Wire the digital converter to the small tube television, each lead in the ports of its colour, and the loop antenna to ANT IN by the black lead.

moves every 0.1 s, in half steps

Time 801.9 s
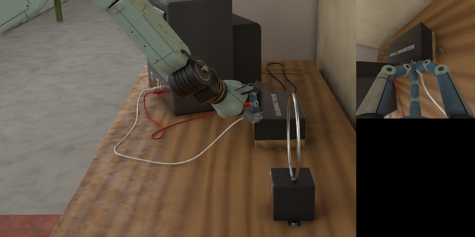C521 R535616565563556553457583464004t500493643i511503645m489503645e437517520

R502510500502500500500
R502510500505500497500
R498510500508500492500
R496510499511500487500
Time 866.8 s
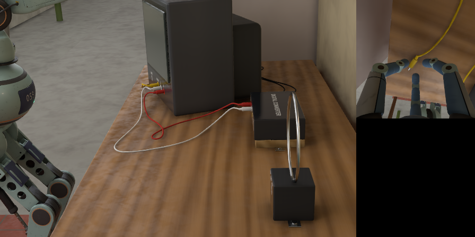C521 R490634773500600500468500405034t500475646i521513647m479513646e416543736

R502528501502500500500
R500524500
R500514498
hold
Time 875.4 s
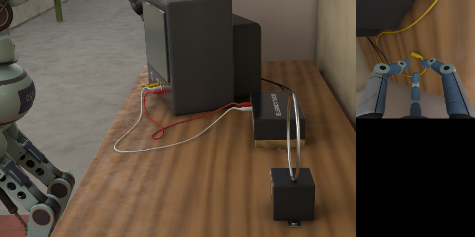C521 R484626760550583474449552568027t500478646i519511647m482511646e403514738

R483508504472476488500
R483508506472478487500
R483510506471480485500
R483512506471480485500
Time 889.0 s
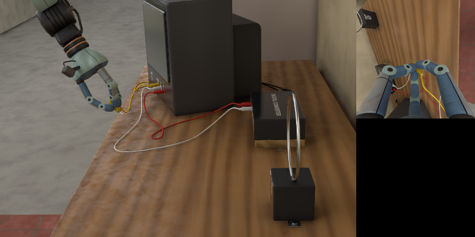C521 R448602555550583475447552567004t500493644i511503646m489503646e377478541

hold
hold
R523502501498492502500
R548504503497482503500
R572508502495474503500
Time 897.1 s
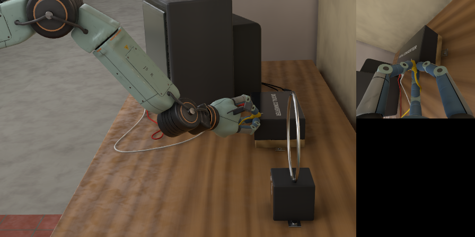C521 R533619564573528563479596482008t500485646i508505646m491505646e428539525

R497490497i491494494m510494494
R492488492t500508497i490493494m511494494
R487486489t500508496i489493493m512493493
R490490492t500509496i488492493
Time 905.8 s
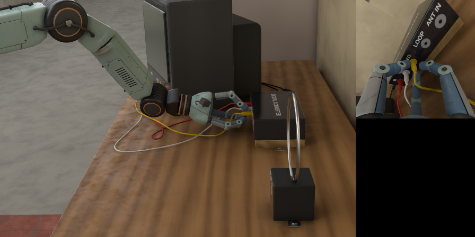C521 R530629596597522496478598501019t500480645i513510645m487510646e421550568

Rm497500501
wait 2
Ri501500500
hold
R500498500m499500500
R494484501
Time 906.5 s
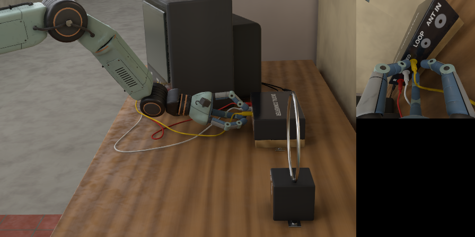C521 R530629596597522496478598501026t500479646i518511646m482511647e421550568

R486466501
R479452497502504502500
R477448491506510507500
R482456484513516513500
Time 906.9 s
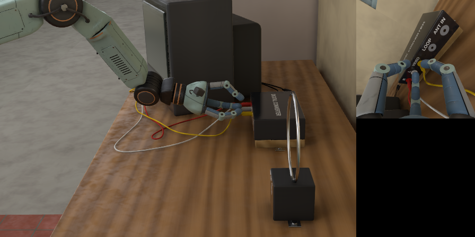C521 R526620595597524494476597504026t500479646i518511646m482511647e418539568

R487468478519522518500
R487478478523524519500
R484482483525522519500
R483484489527522519500
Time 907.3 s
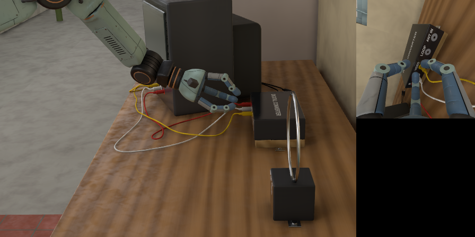C521 R524615591592537485467592521026t500479646i518511646m481511647e415529567

R484486493527522519500
R485488497528520516500
R485488497530520514500
R487490497529520512500
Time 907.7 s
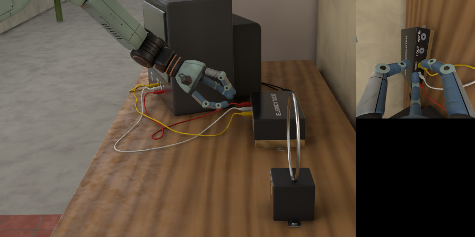C521 R519613590583553480461579548026t500479646i518511646m481511647e413522565

R489490498531522509500
R491490498530522507500
R491490496530522507500
R493492495530522507500
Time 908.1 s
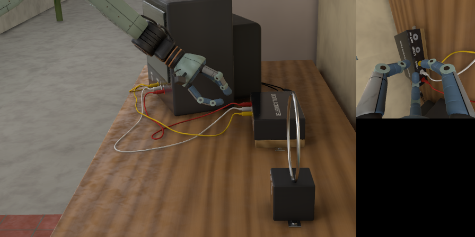C521 R517611589576562481466563570026t500479646i518511646m481511647e412518564

R495492497530524505500
R495494497528526504500
R495496497528524504500
R497494497530524504500
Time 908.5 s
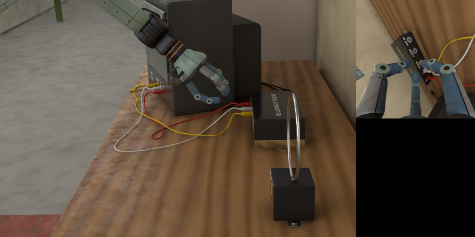C521 R516610589570569482479545587026t500479646i518511646m481511647e411516562

R497494495530526504500
R499496494527526502500
R499496494525526502500
R499496494527528502500
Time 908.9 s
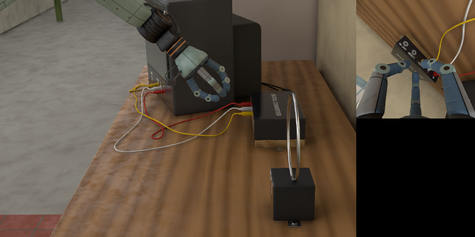C521 R515609588565574483497525597026t500479646i518511646m481511647e411515561

R499496496527528502500
R499496496525526502500
R499496494525528502500
R501498494525528502500
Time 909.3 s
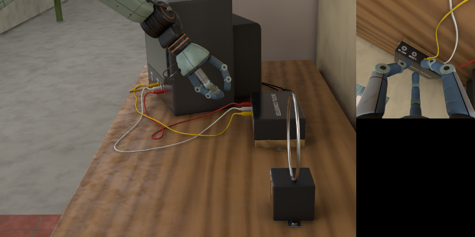C521 R515608587561577485514508599026t500479646i518511646m481511647e411515559

R501498494525528502500
R501498494525528502500
R501498496525528502500
R501500496525530502500
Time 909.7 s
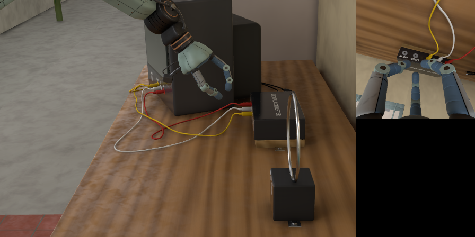C521 R515608586557582488538487592026t500479646i518511646m481511647e412514558

R501500496523530503500
R501498494523530503500
R501498494523530503500
R501498496523530503500
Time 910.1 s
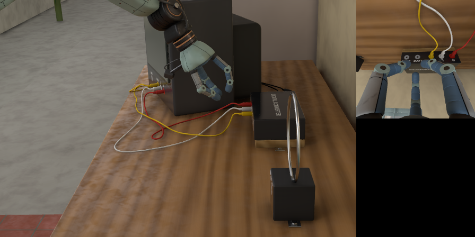C521 R515607584552585490558473577026t500479646i518511646m481511647e412515556

R501500496523530503500
R501500496523530503500
R501500496523530503500
R501500494523530503500
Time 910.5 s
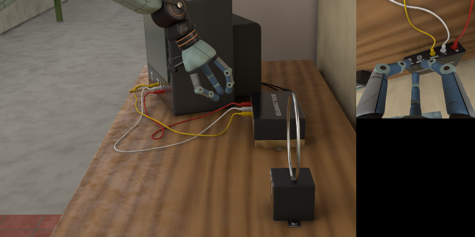C521 R515607584548587494574463556026t500479646i518511646m481511647e413515555

R503500493522530505500
R503498495522530505500
R502500498522532505500
R502500498522532505500
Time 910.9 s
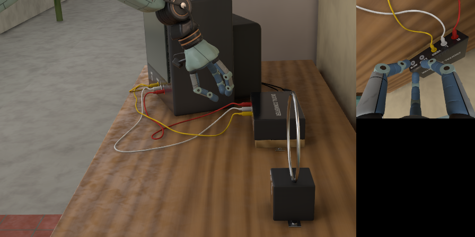C521 R515607583544590498585459531026t500479646i518511646m481511647e414516553

R501500496522532505500
R503500495521530503500
R503498497522530505500
R503498497522530505500
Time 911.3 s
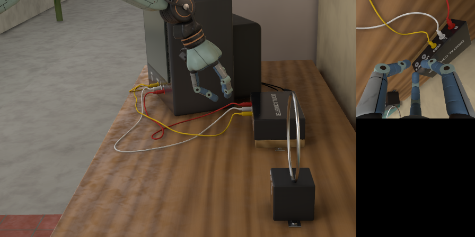C521 R516607582541591502591459504026t500479646i518511646m481511647e415517552

R503500497522532505500
R502500498520532508500
R502500498520532508500
R503498497520532508500
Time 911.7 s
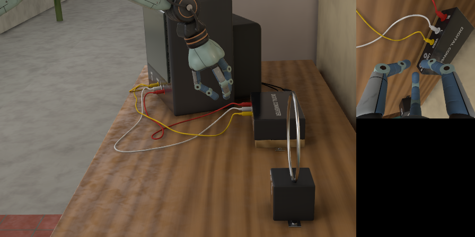C521 R516607582537593507591466475026t500479646i518511646m481511647e416518550

R503500497520530508500
R503498497520530508500
R503498497520530508500
R502498500520530508500
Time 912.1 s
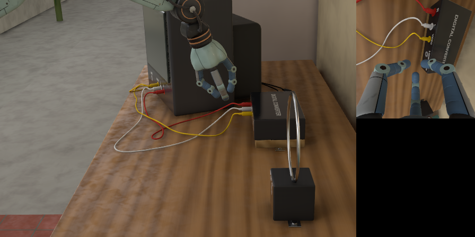C521 R517607581534593513584476451026t500479646i518511646m481511647e418519548

R502498500520530508500
R504498499516526507500
R504498499512518506500
R502498500507510505500
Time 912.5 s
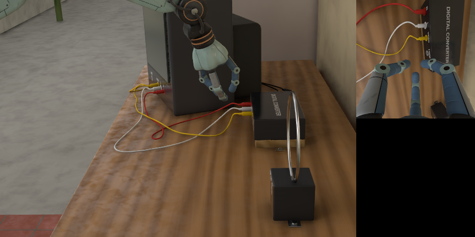C521 R517606581532593518574487434026t500479646i518511646m481511647e418520547

hold
hold
hold
B501501500
B503504500
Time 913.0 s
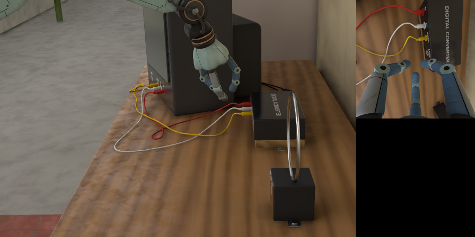C521 R518606581531593519573489432026t500479646i518511646m481511647e419520547

B507509500
B511514499
B515518499
B517522499
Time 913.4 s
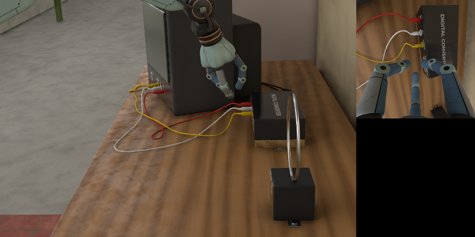C521 R523606587531593519573489432026t500479646i518511646m481511647e423520552

B520526499
B523530498
B526532498
B527534499
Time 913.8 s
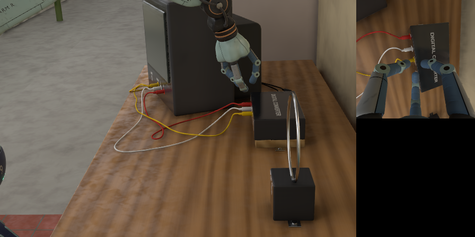C521 R535606599532593519572489432026t500479646i518511646m481511647e434520563

B528535499
B529537498
B530538498
B529537498
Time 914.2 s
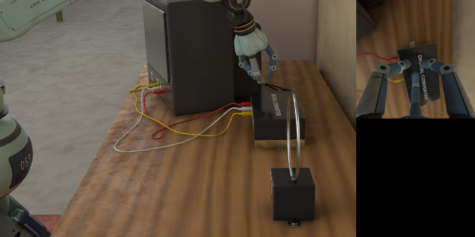C521 R549606613532593519572489432026t500479646i518511646m481511647e447520578

B529537498
B528535499
B527534499
B525531499
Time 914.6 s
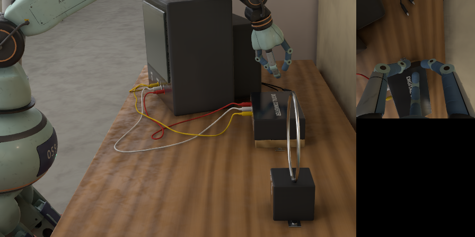C521 R562606627532593518572489431026t500479646i518511646m481511647e461520592

B523529498
B520525499
B517522499
B513517499
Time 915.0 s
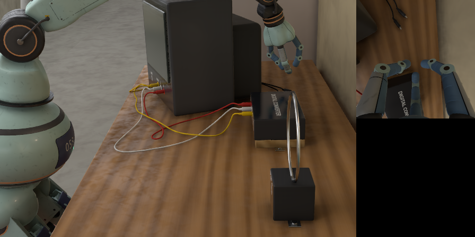C521 R571607636532593518572489431026t500479646i518511646m481511647e471520602

B510513499
B507509500
hold
hold
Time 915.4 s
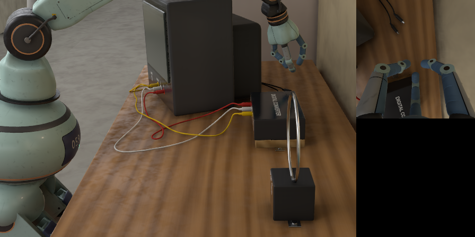C521 R574607639532593518572489431026t500479646i518511646m481511647e474520606

hold
hold
hold
R500506506507506504500t500498500i502500500m499501500
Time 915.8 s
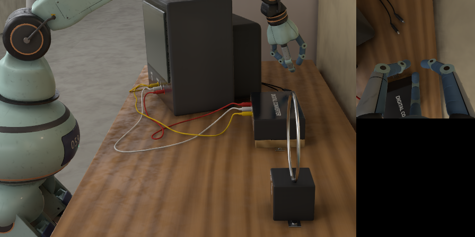C521 R574606639532593519571490431026t500479646i518511646m481511647e474520606

R496510509517510510500
R497514511522514515500
R497516513525516517500
R498516515525518517500
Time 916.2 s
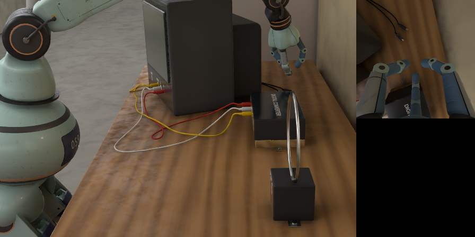C521 R573610642524592531563509423029t500477646i520511646m481511647e476524604

R495516514527518518500
R495516514527518516500
R495516514527518516500
R496516516527518516500
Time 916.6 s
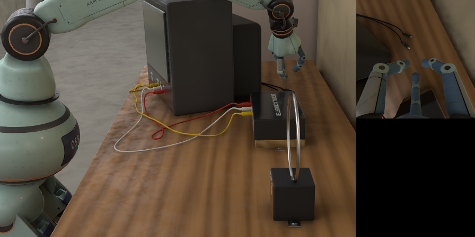C521 R572613645518587545549532419030t500477646i520511646m481511647e479529602

R496518516527518518500
R495518514527516518500
R495518514527516516500
R496516516527518516500
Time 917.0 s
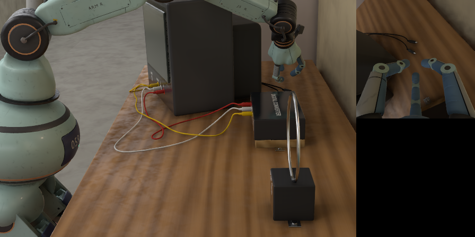C521 R570616649514579560534553422030t500477646i520511646m481512647e481535599

R494518516525518518500
R495518514525518517500
R495518514527518516500
R494520518525516517500
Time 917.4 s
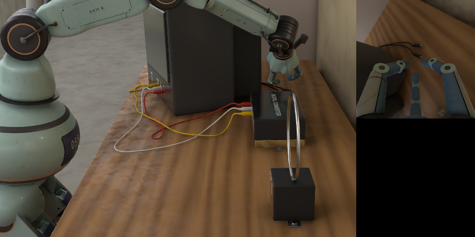C521 R569620653513568572515570431030t500477646i520511646m481512647e483539597

R498522523522514513500
R501526529515510509500
R501528531510506506500
R504528532
